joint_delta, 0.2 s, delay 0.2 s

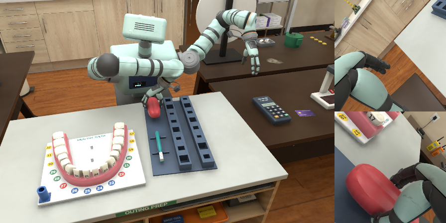R joints 139 28 -88 109 -104 137 -30, 370 -12 54, 0 0 -100, -10 -99 0, 49, tips 13 8 104, 18 69 105, 3 70 105. L joints 78 145 -37 116 150 -76 33, 417 415 221, -1 0 -100, -100 0 1, 81, tips 13 10 103, 18 -89 104, 3 -90 105. Torso joints 77. Base. Camera 1342 -210 733, -79 21 -58, 26 97 0

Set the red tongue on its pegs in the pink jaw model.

R580564480482503564371485t502526495i499482497m500490498 L498498501501498502501500 B500500500
